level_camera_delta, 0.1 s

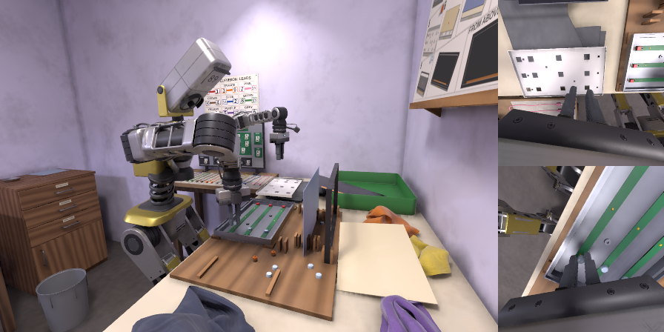R -65 356 796, 0 100 0, 92 0 38, 14. L 144 199 1172, 0 100 0, -61 0 -80, 18. Base. Camera 401, -1 20 98, 100 4 0

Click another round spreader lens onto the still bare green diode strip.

R500515500500500500487 L500500500 B500500500
